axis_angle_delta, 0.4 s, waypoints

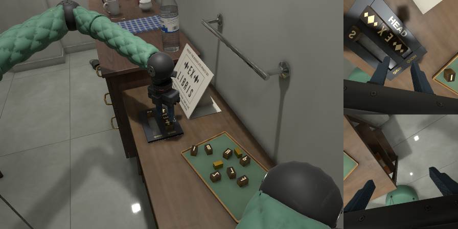R 870 -175 219, 0 0 -100, 0 -100 0, 110. L 677 411 80, 0 0 -100, 77 -64 0, 43. Camera 740 -352 711, -4 77 -64, 100 0 -7

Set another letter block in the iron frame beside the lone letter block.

right position: -0.1 0.0 0.1; rotation: 0.62 -0.68 -0.39 0.1
left position: 5.0 -7.1 0.0; rotation: -0.01 0.00 -1.00 40.3
